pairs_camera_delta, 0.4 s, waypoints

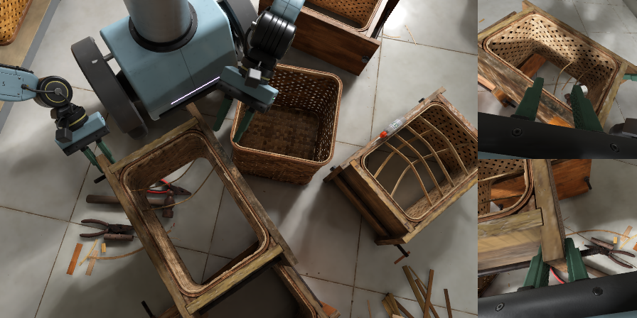R -332 14 834, 38 77 50, -84 52 -16, 21. L -24 -59 700, -42 83 35, -86 -49 14, 38. Camera 1179, 1 -28 -96

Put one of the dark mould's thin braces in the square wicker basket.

R: position x=-2 y=-3 z=-6 rotation rx=+0.3 ry=-0.2 rz=+0.3 grip=-20 | L: position x=-29 y=+31 z=+28 rotation rx=+7.5 ry=+10.4 rz=-2.5 grip=-8
